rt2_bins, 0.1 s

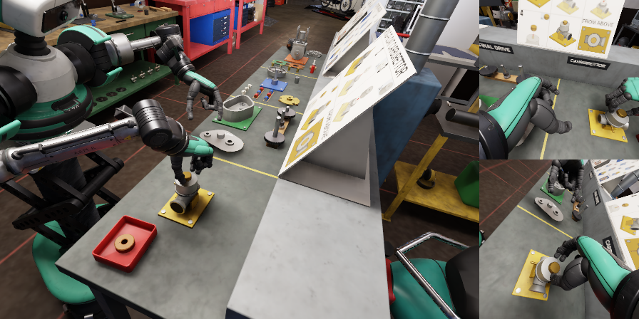R 568 -125 112, 0 -1 -100, 30 95 -1, 34, tips 13 21 124, 24 70 125, 6 70 125, -10 41 66, -22 39 60. L 540 68 166, 23 -62 -75, -94 -33 -1, 46, tips 15 -5 125, 15 -88 126, 6 -44 74, -10 -40 66, -22 -39 59. Camera 762 -557 537, -13 77 -62, 97 24 9

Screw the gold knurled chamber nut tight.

0 128 128 128 128 128 128 168 128 128 128 128 128 128 128 128 128 128 128 128 128 128 128 128 128 128 128 128 128 133 128 128 128 128 128 128 128 128 128 128 128 128 128 128 128
